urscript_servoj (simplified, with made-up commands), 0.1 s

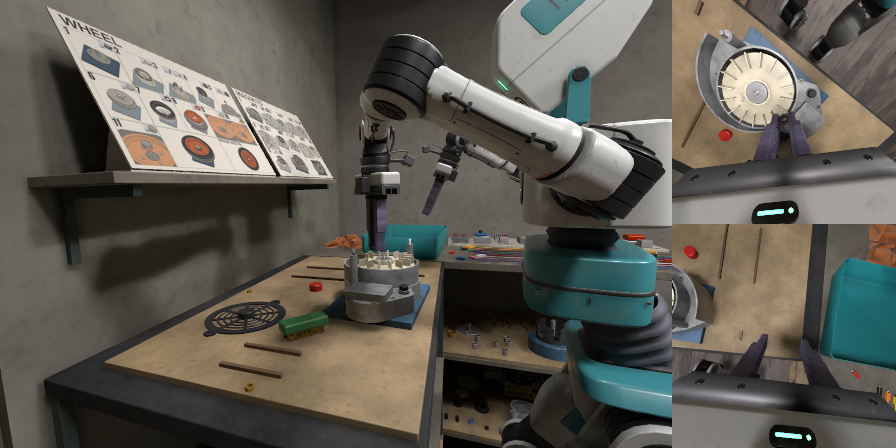R joints 115 75 -86 122 -84 93 -141, 428 -320 1064, 38 5 -93, 14 -99 0, 60. L joints 121 31 -108 100 -64 86 117, 437 125 1017, 0 0 -100, -80 60 0, 16. Torso joints 329. Base. Camera 154 806 1153, 50 -86 -11, -87 -50 -3
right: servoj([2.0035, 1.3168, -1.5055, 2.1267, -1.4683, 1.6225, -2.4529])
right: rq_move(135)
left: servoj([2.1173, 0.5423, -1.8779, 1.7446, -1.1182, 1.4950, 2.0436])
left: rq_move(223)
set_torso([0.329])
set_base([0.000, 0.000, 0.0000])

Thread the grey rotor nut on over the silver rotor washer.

right: servoj([2.0037, 1.3181, -1.5052, 2.1270, -1.4674, 1.6214, -2.4540])
left: servoj([2.1450, 0.3966, -1.8837, 1.6404, -1.0558, 1.4744, 2.4163])
left: rq_move(255)
set_base([0.000, 0.000, -0.0001])
